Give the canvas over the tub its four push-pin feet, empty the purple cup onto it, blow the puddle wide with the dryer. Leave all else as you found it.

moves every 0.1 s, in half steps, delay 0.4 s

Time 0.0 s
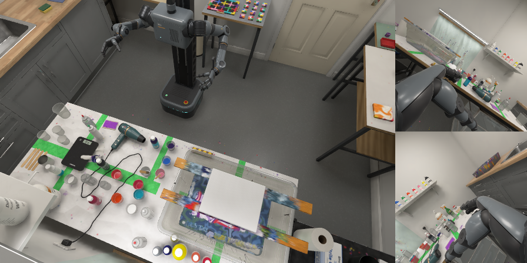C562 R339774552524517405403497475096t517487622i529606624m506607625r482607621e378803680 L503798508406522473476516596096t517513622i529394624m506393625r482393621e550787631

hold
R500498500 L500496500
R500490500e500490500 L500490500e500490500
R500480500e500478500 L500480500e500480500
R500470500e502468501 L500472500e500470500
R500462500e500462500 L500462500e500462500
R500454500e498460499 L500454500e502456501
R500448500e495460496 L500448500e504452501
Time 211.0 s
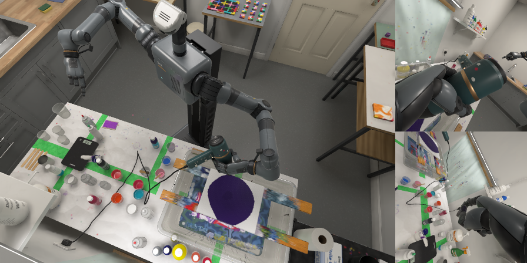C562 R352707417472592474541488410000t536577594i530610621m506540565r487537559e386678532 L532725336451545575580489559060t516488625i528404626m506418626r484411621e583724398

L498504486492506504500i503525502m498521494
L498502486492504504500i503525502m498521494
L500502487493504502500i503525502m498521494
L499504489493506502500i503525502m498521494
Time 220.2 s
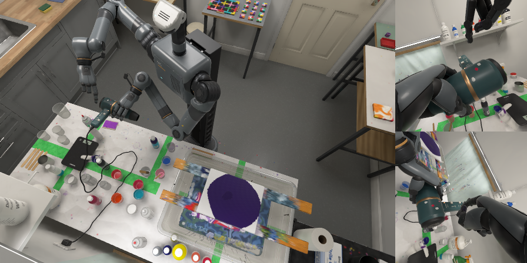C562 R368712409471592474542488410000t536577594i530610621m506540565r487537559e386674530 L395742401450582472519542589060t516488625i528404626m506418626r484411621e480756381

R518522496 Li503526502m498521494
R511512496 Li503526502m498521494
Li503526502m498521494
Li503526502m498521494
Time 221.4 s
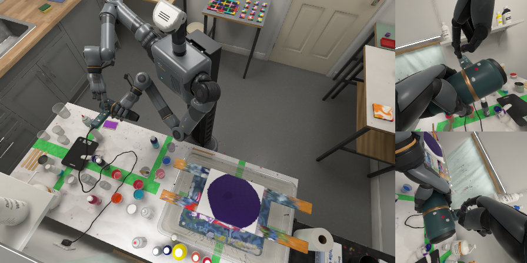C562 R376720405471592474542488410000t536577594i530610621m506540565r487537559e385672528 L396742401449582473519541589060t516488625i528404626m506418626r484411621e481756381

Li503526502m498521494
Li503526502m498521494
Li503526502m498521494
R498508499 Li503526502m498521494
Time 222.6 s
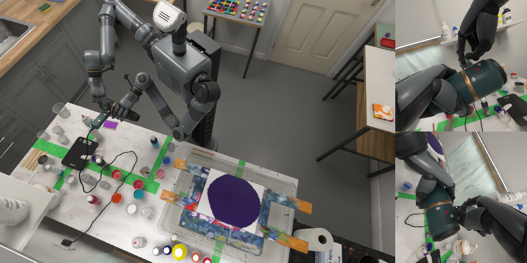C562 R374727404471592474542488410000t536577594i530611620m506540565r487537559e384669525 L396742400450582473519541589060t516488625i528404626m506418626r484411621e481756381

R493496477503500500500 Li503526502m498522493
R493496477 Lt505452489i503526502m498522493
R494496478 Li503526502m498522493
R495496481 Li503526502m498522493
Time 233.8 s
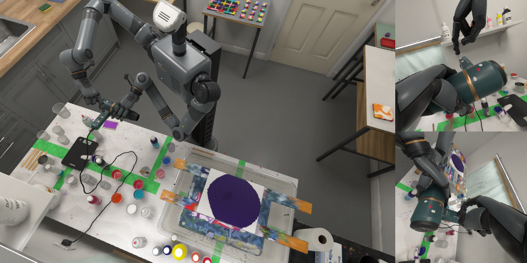C562 R372714395475594475575503434000t536577594i529610621m506540565r487537559e383653507 L396741400449582472518542589061t517486626i528402625m506416626r484411621e481756381

hold
hold
hold
R479470514 Lt508451487
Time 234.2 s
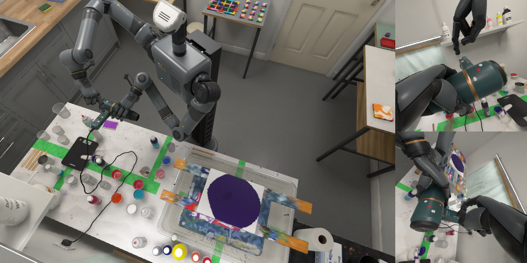C562 R372714395475594475575503434000t536577594i529610621m506540565r487537559e383653507 L396741400449582472518542589061t517486626i528402625m506416626r484411621e481756381

R457442530500502500500
R444440540498508499500
R437454545497512498500 L496498502
R430470544495514496500 L470498489495498504500e491498511
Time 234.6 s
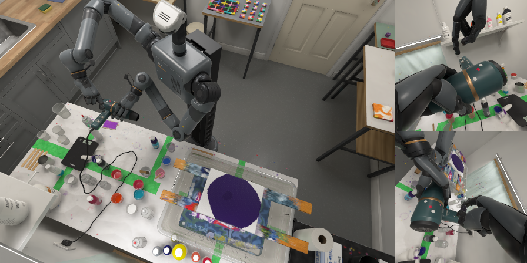C562 R372714395475594475575503434000t536577594i529610621m506540565r487537559e383653507 L396741400449582472518542589061t517486626i528402625m506416626r484411621e481756381

R423484544495516496500 L443498476491494505500e477490510
R417494542497516498500 L431500472489492507500e468482503
R413500536497516498500 L428500472489494507500e459470488
R411506532497516498500 L429500470489494507500e454458472
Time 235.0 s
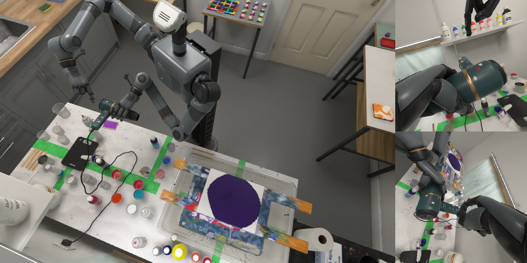C562 R359702404474593475571500429000t536577594i529610621m506540565r487537559e383658515 L395741400449581472518542589061t519486626i528402625m506416626r484411621e480756382

R412512528496516499500 L433500468491496508500e457458474
R412514528496514499500 L442508467e472472483
R419512526497512498500 L447516467498504506500t505451488m500520494
R449506516498508499500 L459528465501510506500
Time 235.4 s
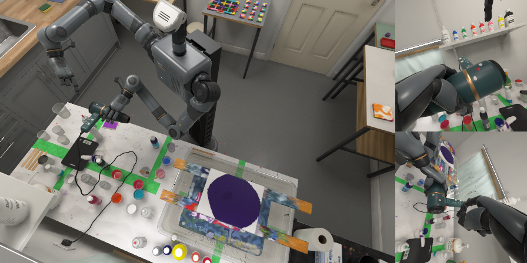C562 R342700412474593474563496422000t536577594i529610621m506540565r487537559e383660517 L381742395448578465513548587061t519486626i528402625m506416626r484411621e474752381

L468542463506516502500
L479552458512524501500
L488558457516528502500
L490562457516528502500e548508454
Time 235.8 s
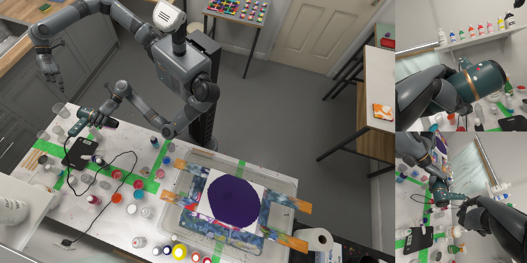C562 R321703419473593474553492416000t536577594i529610621m506540565r487537559e381659512 L366745387444574462511552585061t519486626i528402625m506417626r484411621e468746376

L490560461514526501500e543502458
L493536477509516502500e528500474
L501510493503506502500
L503498502
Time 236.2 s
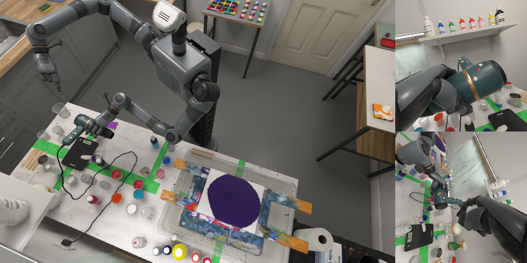C562 R321703419473593474553492416000t536577594i529610621m506540565r487537559e381659512 L361756380440576477524545586060t519486626i528402626m506417626r484411621e474748371

hold
hold
hold
hold
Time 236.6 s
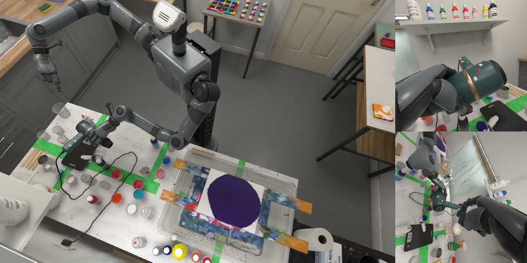C562 R321704419473593474553492416000t536577594i529610621m506540565r487537559e381659512 L359765375437577490534539586061t519486626i528402626m506417626r484411621e480748365

hold
L502496501t504451488i498531502
R502498504 L500496503
hold
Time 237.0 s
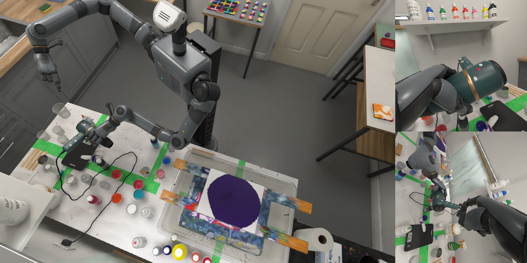C562 R321703419473593474553492416000t536577594i529610621m506540565r487537559e381659512 L359765375437577490534539586060t519486626i528402626m506417626r484411621e480748365

hold
hold
hold
hold
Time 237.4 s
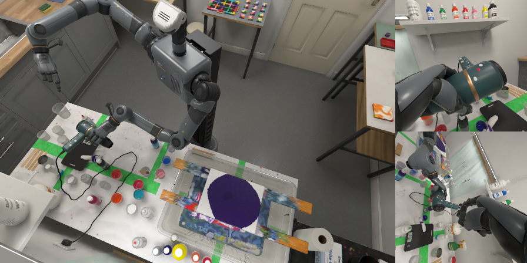C562 R321703419473593474553492416000t536577594i529610621m506540565r487537559e381659512 L359765375437577490534539586061t517486626i528402626m506416626r484411621e480748365

L505520504503488500500
L509546507507476501500
L509556512510480500500
L506554512511492496500
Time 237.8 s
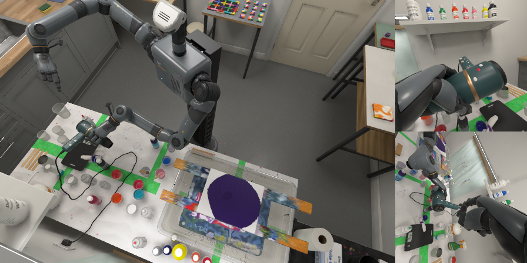C562 R321703419473593474553492416000t536577594i529610621m506540565r487537559e381659512 L359765375437577490534539586061t517486626i528402626m506416626r484411621e480748365

L506552512513504493500e508506503
L509550512515514494500
L512550514516522495500
L517550521519528495500
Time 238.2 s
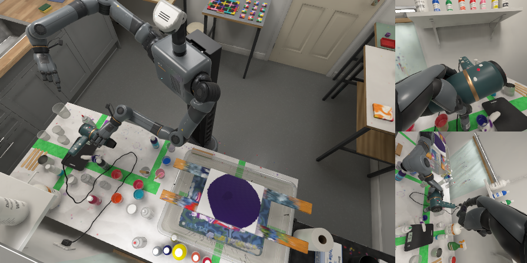C562 R321703419473593474553492416000t536577594i529610621m506540565r487537559e381659512 L360773376439578487524534591060t517486626i528402626m506416626r484411621e479751371

L520548526521530496500
L527548531522528497500
L531546535523524500500e539506482
L535544537521522499500
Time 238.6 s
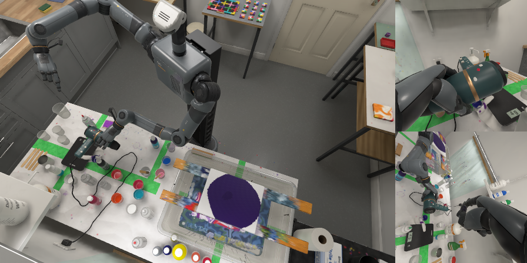C562 R321703419473593474553492416000t536577594i529610621m506540565r487537559e381659512 L362786380443582502534522592061t517486626i528402626m506416626r484411621e482753371

L539542541518516496500
L544538544511508493500
L545534550504498488500
L546532551498492486500t507451488e512516524
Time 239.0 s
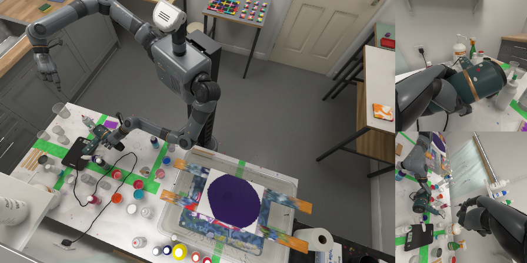C562 R321703419473593474553492416000t536577594i529610621m506540565r487537559e381659512 L367797387448581527553506585061t517486626i528402626m506416626r484411621e491754367

L548532552492488484500e504516531
L545534550486486482500e496516540
L532536543484488482500e487514543
L521542534481490485500e478510541
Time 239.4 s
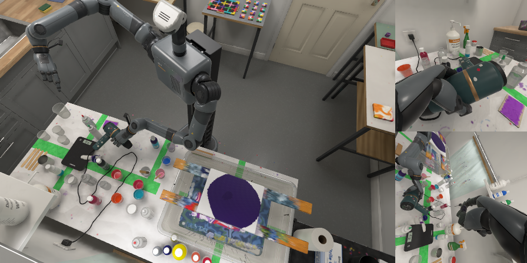C562 R321703419473593474553492416000t536577594i529610621m506540565r487537559e381659512 L378807398456582537557493582060t517486626i528402626m506416626r484411621e497758371

L510546526481494488500e472504539
L500548520482496491500e468500538
L496546515483498492500
L497542510486500495500
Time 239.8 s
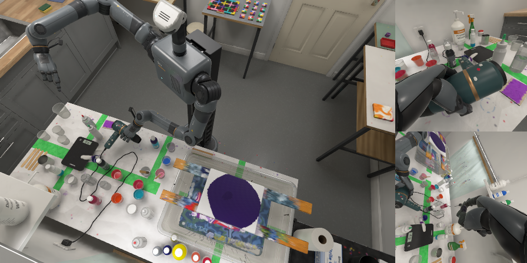C562 R321703419473593474553492416000t536577594i529610621m506540565r487537559e381659512 L386816408464590524548495588060t518486626i528402626m506416626r484411621e495761380

L498534509491500498500
L501530508
L504526508497500500500
L505522506e489496501
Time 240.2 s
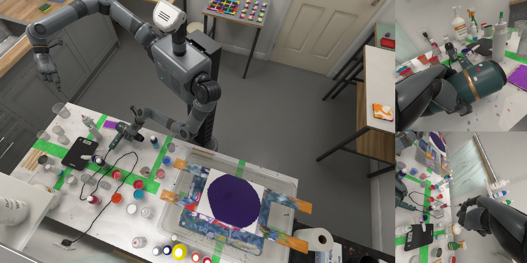C562 R321703419473593474553492416000t536577594i529610621m506540565r487537559e381659512 L387826412470595512545502589060t518486626i528402626m506416626r484411621e490761386

L502512507e489496494
hold
hold
hold
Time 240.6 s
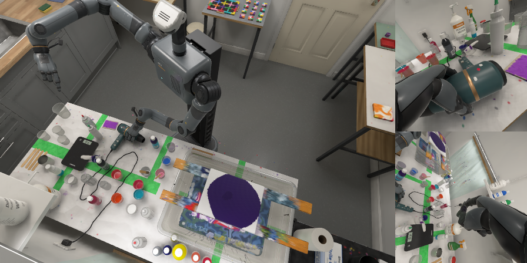C562 R321703419473593474553492416000t536577594i529610621m506540565r487537559e381659512 L387834413472596508546506589060t518486626i528402626m506416626r484411621e486760391

R500500500 L500504500503500500500t502474497i499515503m500510498
Lt500499500i500501500m500501500
Lt500501500i500500501m500499500r500499500
Lt500501500i500500501m500498499r500498500
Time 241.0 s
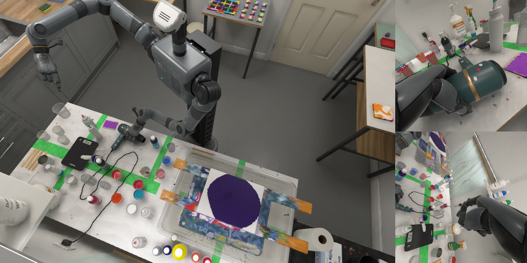C562 R321703419473593474553492416000t536577594i529610621m506540565r487537559e381659512 L387835414472596508546506589060t518486626i528402625m506416626r484411621e485760390

Lt500501501i500500501m500498500r500497500
Lt500500501i500501501m500498500r500496500
Lt500511499i500501500m500487499r499487500
Lt500518496i500499500m500479498
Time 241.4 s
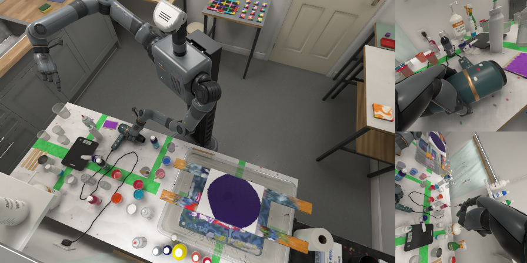C562 R321703419473593474553492416000t536577594i529610621m506540565r487537559e381659512 L387835414471595509546506589065t518489626i529399625m506415626r484411621e485760390

Lt500520494r499491500
L502504501t500516495m500490499r499494500
Lt500506499
Lt500500501
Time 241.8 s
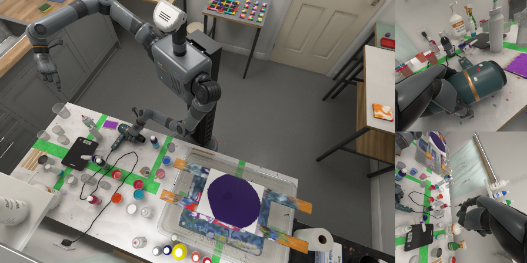C562 R321703419473593474553492416000t536577594i529610621m506540565r487537559e381659512 L387835414471595509546506589081t517499625i529394624m506407626r483401621e485760390

hold
hold
L506486499
L515458497
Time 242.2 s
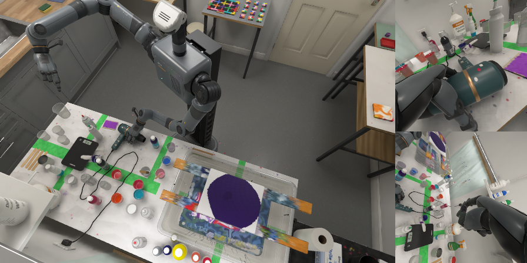C562 R321703419473593474553492416000t536577594i529610621m506540565r487537559e381659512 L387835414471595509546505589096t517516621i529394624m506393625r482393621e485760390

L521436493i500499500
L522430492
L526424490e526498467
L533416490498500499500e528498464
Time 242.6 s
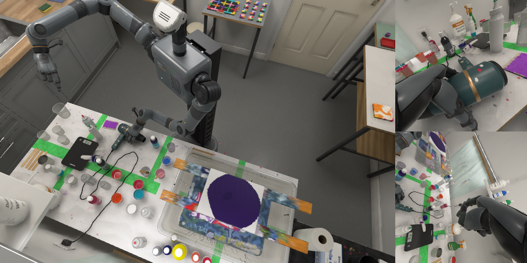C562 R321703419473593474553492416000t536577594i529610621m506540565r487537559e381659512 L387833414472595509546505589096t517513622i529395624m506393625r482393621e488761388

L539410490e533498467
L544404489e535498471
L545400487e531498473
L547400488e527498478
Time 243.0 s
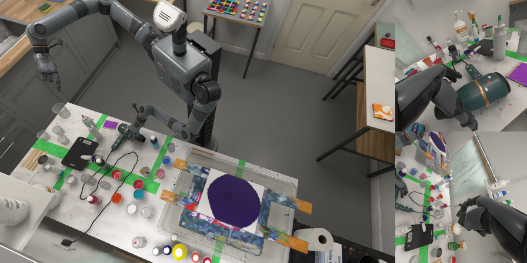C562 R321703419473593474553492416000t536577594i529610621m506540565r487537559e381659512 L392819412471595509546505589096t517513622i529394624m506393625r482393621e493761382

L547400488e522496482
L545400487e515496484
L536424490e509498489
L518464496
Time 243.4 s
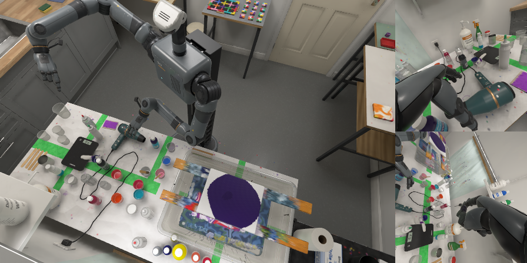C562 R321703419473593474553492416000t536577594i529610621m506540565r487537559e381659512 L402795409472595509546506589096t517513622i529394623m506393625r482393621e501761375

hold
hold
hold
hold
